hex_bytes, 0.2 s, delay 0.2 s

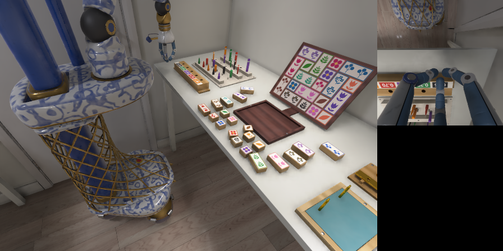R -124 421 1053, 0 100 0, 8 0 100, 10, tips 0 -13 147, 11 6 147, -11 7 147. Base. Camera 1312, -1 65 76, 100 2 0

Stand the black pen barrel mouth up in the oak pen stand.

800800800800800800EDB80080080080080080080080080051C7F47FD
